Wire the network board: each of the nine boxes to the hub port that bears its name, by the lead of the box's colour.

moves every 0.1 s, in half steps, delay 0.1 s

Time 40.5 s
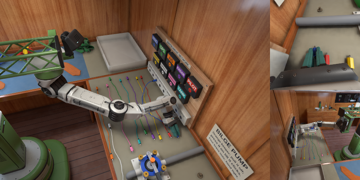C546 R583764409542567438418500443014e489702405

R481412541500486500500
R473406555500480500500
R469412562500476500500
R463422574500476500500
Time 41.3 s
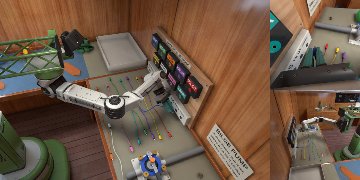C546 R570732436558567453437500422014e487683396

R454442588500478500500
R454442588500478502500
R454442588500478502500
R452442589500478500500
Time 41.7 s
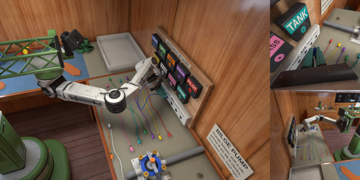C546 R560720454564567463450500413014e488676400

R452442587500478500500
R452440587500478500500
R452442589500478500500
R452442589500478500500
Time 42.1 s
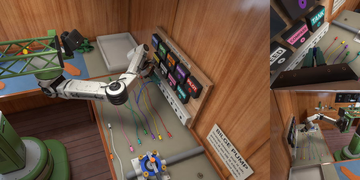C546 R550707473570567474465500406014e489669406

R454442586500478500500
R452440587500478500500
R452442589500478500500
R452440589500478500500
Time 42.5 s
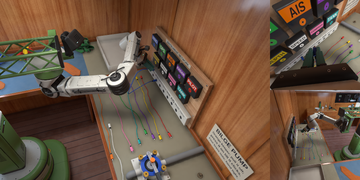C546 R540695491573567485481499402014e490662416

R452442589500476502500
R450440589502476500500
R450442589502478500500e495476559
R450442587500478500500e493478561
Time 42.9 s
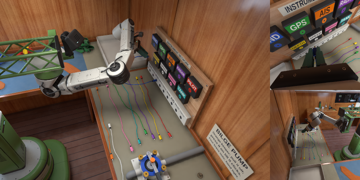C546 R529683510575567498497500400014e490655428

R452442587500478500500
R459448583500478500500
R470462578500478500500
R498490566500476500500
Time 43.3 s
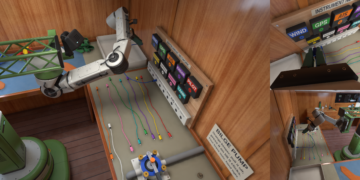C546 R520672528574567509513499401014e487650441

R527518556502474500500
R557546545502476500500
R572558537502478500500
R570558529500486500500
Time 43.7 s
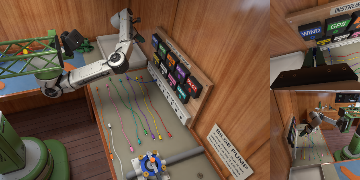C546 R527677539571567522530500405014e488654446

R560548519500492500500
R538530512
R519516504
hold
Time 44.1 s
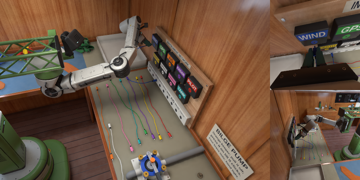C546 R538685543569567526535500406014e491662447

R502500500
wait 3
R502498500
R506498501
R511498502
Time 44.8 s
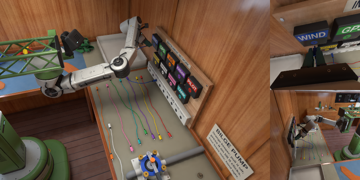C546 R538686543569567526535500406014e491662447

R511498504
R511498504
R509498504
R509498504
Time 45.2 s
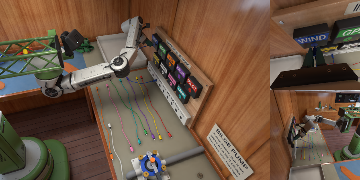C546 R541685544569567526535500406014e491662448

R509498504
R513498503
R515500503
R517500504
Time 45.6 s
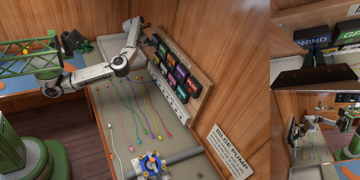C546 R542685545569568525535500406014e491663450

R520500506
R524500507
R526500506
R524500507
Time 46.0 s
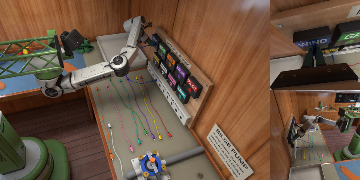C546 R543685545568569525535499406014e490663451

R502500500502500498500
R502500500503500495500
hold
hold
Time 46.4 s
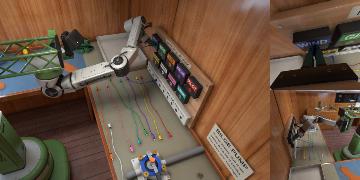C546 R544685545568568525535500406014e491663450

hold
hold
R500500500500500500500
hold
hold
hold
R500500500500500500513
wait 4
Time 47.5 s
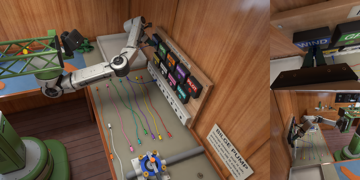C546 R544686545569568525535500406019e491663450

hold
R495494497
R482480492502500498500
R464464486
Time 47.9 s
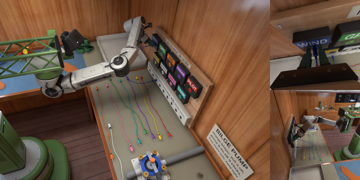C546 R543685545569568525535500406027e491663450

R441446476
R422438470
R412440464
R417456457500504500503
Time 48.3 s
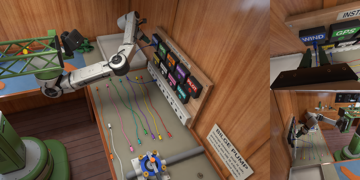C546 R532675541570567526535500406027e489656445

R438480444500512500500
R468506429498518500500
R501532412498526500500
R523550401500532500500
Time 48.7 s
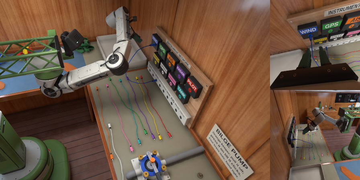C546 R519671530572567521529500404030e488650437

R533558398500536500500
R535558398500536502500
R535558400498536502500e506530445
R533558398498534500500
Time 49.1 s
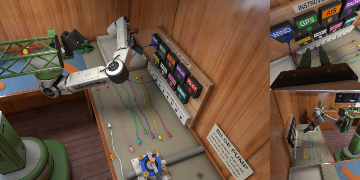C546 R525682509575567504505500400030e489653425

R531558401498534500500
R531558399500536500500e491504451
R531560401500536500500e488496454
R531556399500534500500e491512451
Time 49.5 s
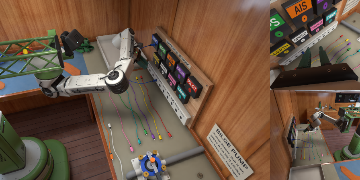C546 R532694487573567485480500402030e488658414

R531556399500534500500e494524454
R529558401500534500500e489506461
R529558401500534500500e488502466
R529556399500536500500
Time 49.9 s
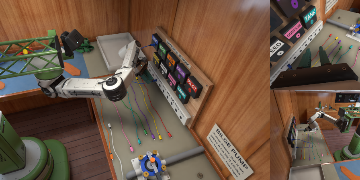C546 R538707466567567467456500410030e486660404

R529558399500536500500
R527558402500534500500
R529556401500534500500e492512475
R527558402500534500500e494508483
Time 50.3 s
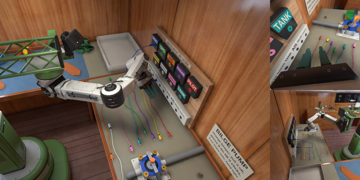C546 R545719445557567451435500424030e485665397

R528554404500534500500
R528558404500534500500
R528558404500534500500
R525564410500532500500
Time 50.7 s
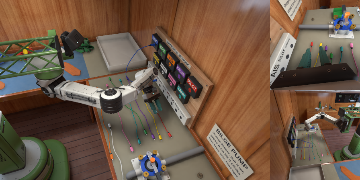C546 R551731424542567439418500443030e484669392

R521576421500528500500
R515586439500520500500
R508584463500512500500
R505570485500506500500
